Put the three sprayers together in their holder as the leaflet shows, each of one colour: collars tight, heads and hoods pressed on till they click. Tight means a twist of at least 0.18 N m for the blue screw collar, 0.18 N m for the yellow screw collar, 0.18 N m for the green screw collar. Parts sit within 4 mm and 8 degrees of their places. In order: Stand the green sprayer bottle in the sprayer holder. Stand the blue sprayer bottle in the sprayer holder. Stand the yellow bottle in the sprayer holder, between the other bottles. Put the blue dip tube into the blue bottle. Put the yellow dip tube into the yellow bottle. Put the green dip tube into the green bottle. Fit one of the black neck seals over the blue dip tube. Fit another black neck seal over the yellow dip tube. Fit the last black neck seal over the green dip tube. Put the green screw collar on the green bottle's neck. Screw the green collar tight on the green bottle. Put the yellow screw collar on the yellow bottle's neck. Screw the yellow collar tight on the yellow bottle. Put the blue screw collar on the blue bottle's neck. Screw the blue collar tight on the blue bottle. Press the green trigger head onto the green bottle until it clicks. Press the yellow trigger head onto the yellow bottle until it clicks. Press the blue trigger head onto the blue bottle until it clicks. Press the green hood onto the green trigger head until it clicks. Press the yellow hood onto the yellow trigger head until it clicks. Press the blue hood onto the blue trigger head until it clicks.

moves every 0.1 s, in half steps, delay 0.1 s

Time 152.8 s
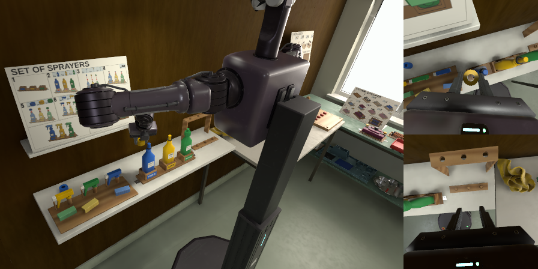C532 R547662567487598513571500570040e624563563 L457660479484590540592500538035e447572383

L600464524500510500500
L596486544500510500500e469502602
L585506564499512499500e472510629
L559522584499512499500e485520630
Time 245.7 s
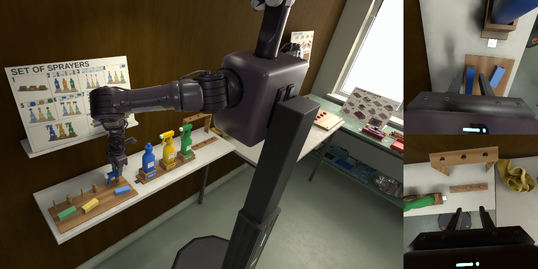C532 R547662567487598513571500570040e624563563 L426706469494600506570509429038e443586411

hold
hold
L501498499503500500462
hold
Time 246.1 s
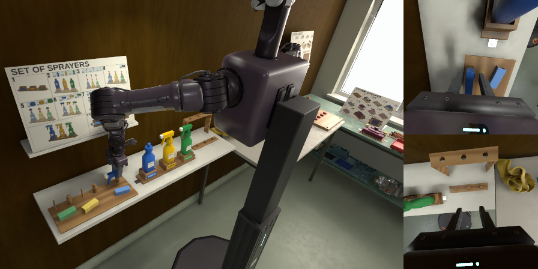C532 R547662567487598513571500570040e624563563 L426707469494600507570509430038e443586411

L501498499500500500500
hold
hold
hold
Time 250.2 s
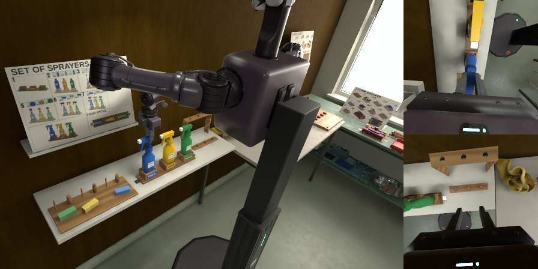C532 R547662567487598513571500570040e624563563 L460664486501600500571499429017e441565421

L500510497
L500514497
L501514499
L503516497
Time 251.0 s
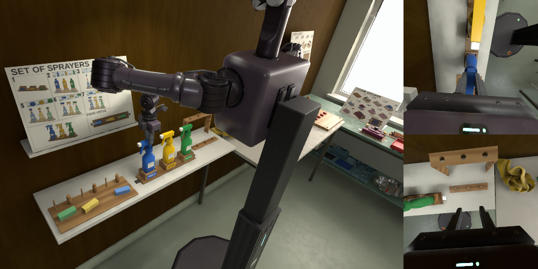C532 R547662567487598513571500570040e623563563 L460670487501600501571500429017e441568422

L500518494
hold
hold
L500506494
L500498494
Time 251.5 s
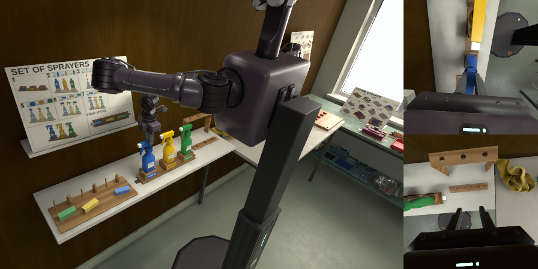C532 R547662567487598513571500570040e623563563 L460670487501600501571500429017e441568422

L501492496
L501488496
L501486496
L503488497
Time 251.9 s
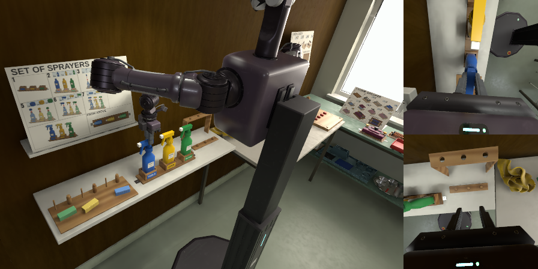C532 R547662567487598513571500570040e624563563 L460668486501600500571500429017e441567421

L503492497
hold
hold
hold
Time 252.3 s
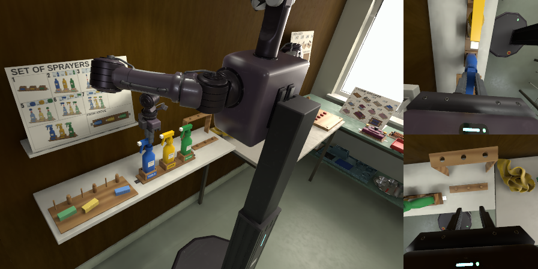C532 R547662567487598513571500570040e624563563 L460667486501600500571500429017e441567421

L500506497
L500510497
L503508497e499500507
L501504499500500500516e500498508
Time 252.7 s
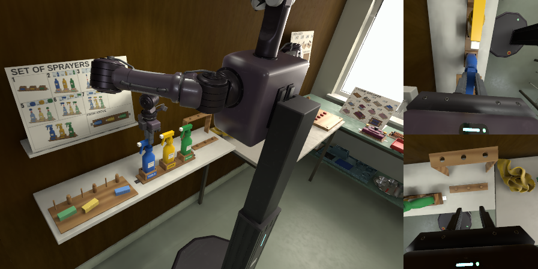C532 R547662567487598513571500570040e624563563 L460668486501600501571500429017e441567422

L500504497e502502507
Le499502504
hold
hold
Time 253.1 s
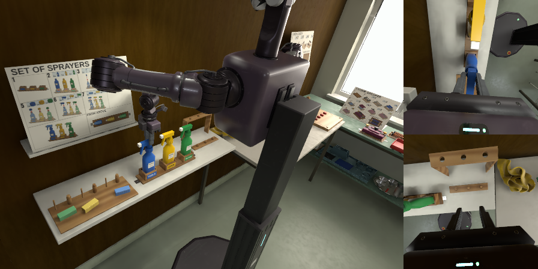C532 R547662567487598513571500570040e623563563 L460669486501600500571499429033e441567422

hold
L503496497
L503484497
L498470496
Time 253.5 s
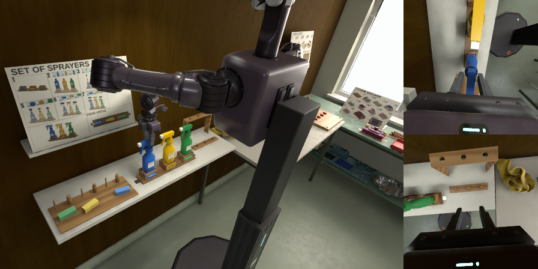C532 R547662567487598513571500570040e624563563 L460668486501600500571500429033e441566422

L487456485
L472452469
L452472446500498500500
L437496429500498500509
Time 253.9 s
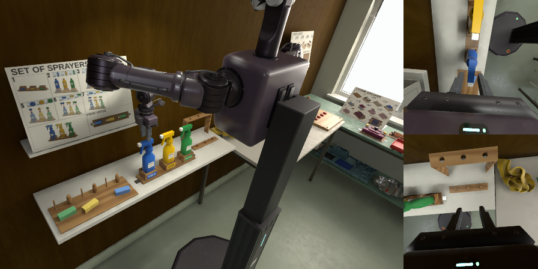C532 R547662568487598513571500570040e624563563 L454660480501600501571500430033e441563412

L428518424e505502435
L428530424500498500500e507502439
Re492500503 L431536427
L433542428499498501500
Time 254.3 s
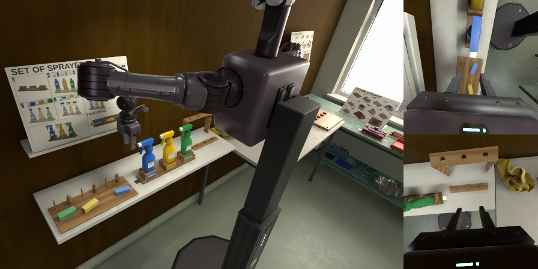C532 R547662567487598513571500570040e623563563 L436667462501600500572499431042e443564397

L434544430
L434544432e506508470
L437548429e506508481
L436550431501498501500e505512486
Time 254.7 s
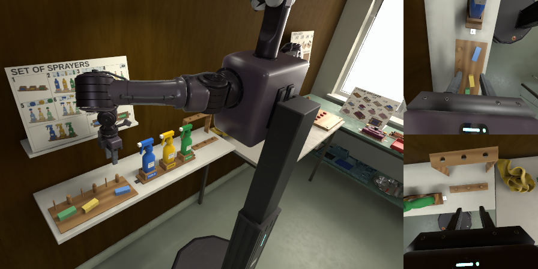C532 R547662567487598513571500570040e624563563 L422677447501600500572499431042e445567389

L437552432
L437552435499498501500
L437554435499498501500e500532506
L442556436e499534510
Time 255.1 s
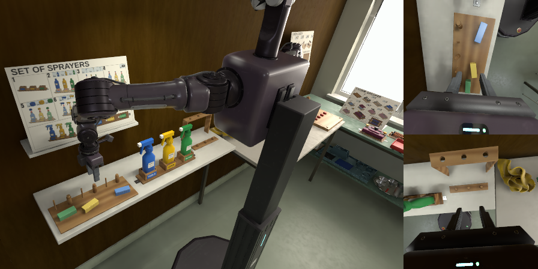C532 R547662567487598513571500570040e623563563 L409688434501600500573499432042e446572388

L443560435e494532524
L443560440500498503500e490536537
L448564444e492546544
L458562454e497548548
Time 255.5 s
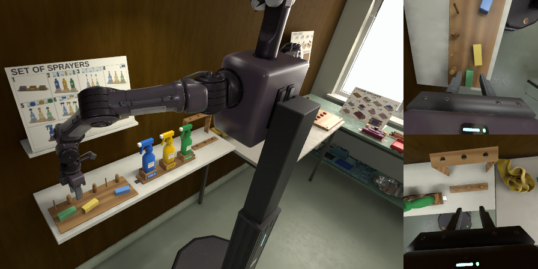C532 R547662567487598513571500570040e624563563 L397702421501600500574499433042e445580394

L473550470e501546541
L488534486
L498516496500498500500
hold
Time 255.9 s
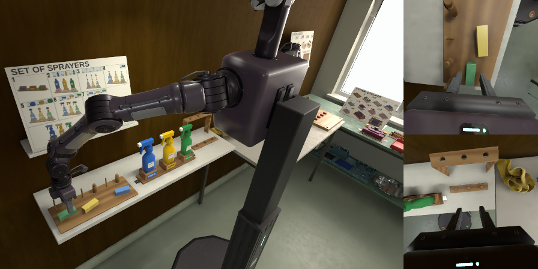C532 R547662567487598513571500570040e624563563 L392711416501600500574499433042e445587400

hold
hold
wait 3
L504498501
hold
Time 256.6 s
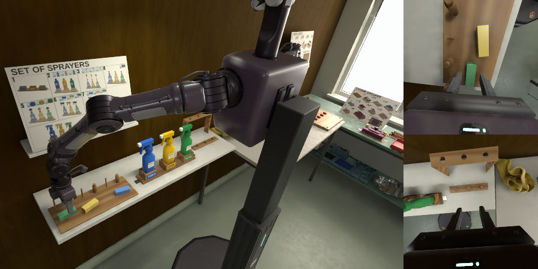C532 R547662567487598513571500570040e624563563 L392711417501600500575499433042e445587400

hold
hold
L503506500
L504514501500500503500
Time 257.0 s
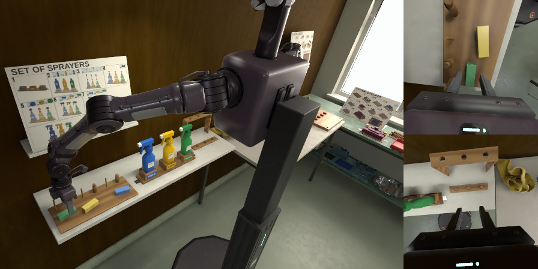C532 R547662567487598513571500570040e623563563 L392711417501600500575499433042e445588401

L506524500
L506528500
L503524500500502500500
L503518500
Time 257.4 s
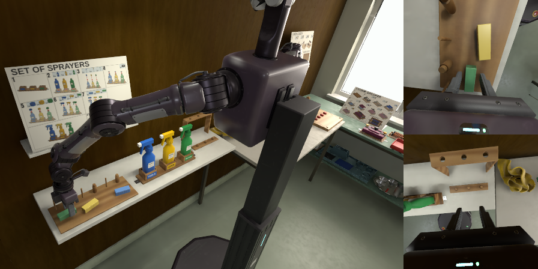C532 R547662567487598513571500570040e624563563 L393717417500600500574500433042e446593404

hold
L503500500
hold
L503498500500500500460
L504498498500500500460
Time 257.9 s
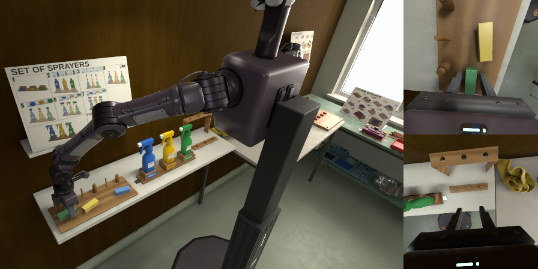C532 R547662567487598513571500570040e624563563 L393718417500600500574500433042e446594405

L504498498500500500460
hold
hold
L503498500500500500472
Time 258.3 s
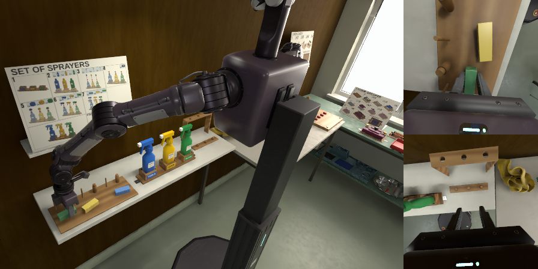C532 R547662567487598513571500570040e624563563 L393718417500600500574500433024e446594405

L503494500
L503482500
L503464500
L506438503
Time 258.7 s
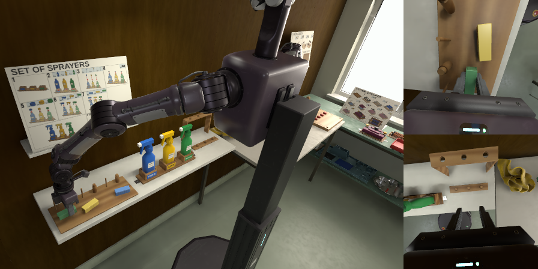C532 R547662567487598513571500570040e624563563 L393713417500600500574500433024e446591402

L512416508
L519404515
L527402524
L537406534
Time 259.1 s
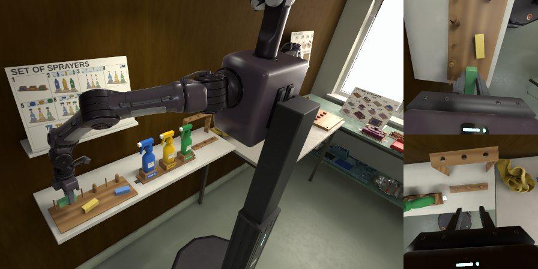C532 R547662567487598513571500570040e624563563 L397693422499600500574501433024e445576390

L545412543
L551420551
L557428557500502500500
L562436562
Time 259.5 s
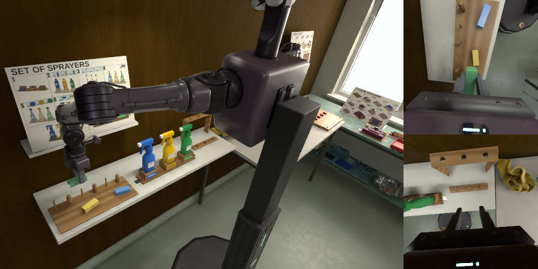C532 R547662567487598513571500570040e623563563 L408676433499600500573501432024e448570382

L565442565
L568450568
L569456570
L571462570499502499500e483486539
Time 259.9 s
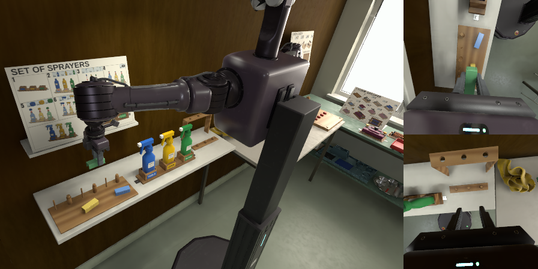C532 R547662567487598513571500570040e623563563 L421667446499600500573501432024e447568383

Re496502502 L573466572e481484550
L571470573e481488556
L574474573e482492559
L574476573e483492566
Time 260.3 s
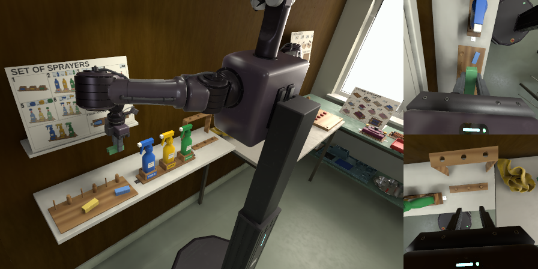C532 R547662567487598513571500570040e624563563 L436660463499600500573500432024e443565394

L574480573501502499500e487494574
L573484574e490492580
L574484576e495484592
L574486576e500472598
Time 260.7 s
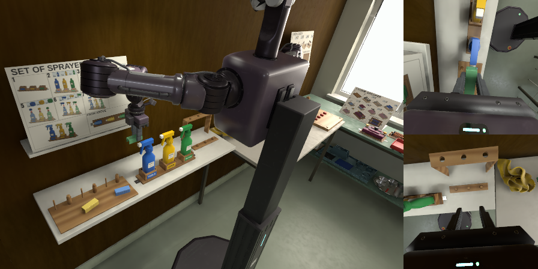C532 R547662567487598513571500570040e624563563 L452656480499600500572500431024e441563411

L573488574e509472600
L574490573500502500500e518472603
L574492573e523482599
L573494574e527498595
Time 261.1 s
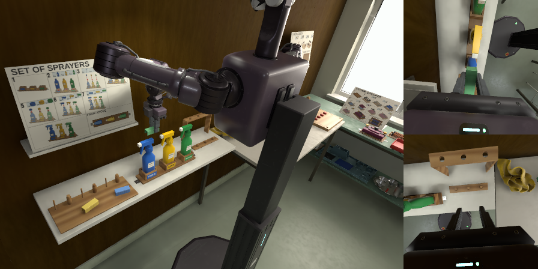C532 R547662567487598513571500570040e624563563 L470654499499600499572500430024e444557433

L573498574e533506592
L573498574501502499500e543502593
L574500573e553490591
L574504573e561494591
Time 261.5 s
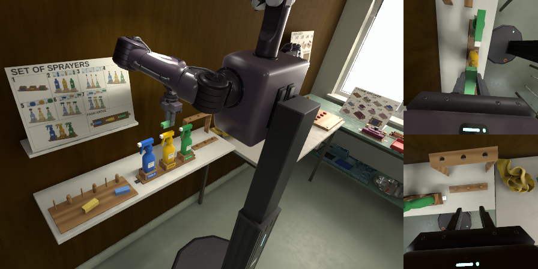C532 R547662567487598513571500570040e624563563 L486655516500600499571500430024e453556453

L571508573501502501500e562510583
L568514568e563518573
L561520558
L540520539
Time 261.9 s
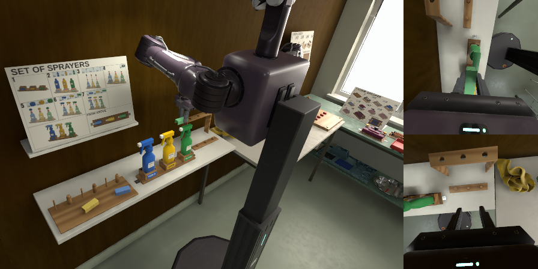C532 R547662568487598513571500570040e624563563 L499658529499600499571500429024e467559470

L519516517
L504512504
L501504499
hold
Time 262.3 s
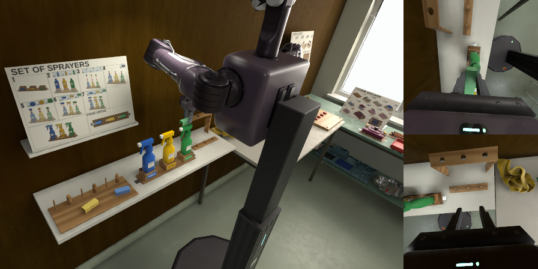C532 R547662567487598513571500570040e623563563 L502661532499600500571500429024e470561472

L503500497
hold
hold
hold
